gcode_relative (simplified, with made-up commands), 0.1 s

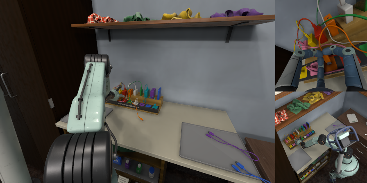R 711 342 85, 91 9 -40, -31 -48 -82, 4, tips 0 -2 132, 13 5 132, -12 6 132. Base. Camera -150 -185 551, 85 35 -40, 38 -93 0

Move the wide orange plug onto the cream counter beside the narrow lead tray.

G91 G1 X0.0 Y0.0 Z-1.8 A0.0 B0.0 C0.0 S0.0
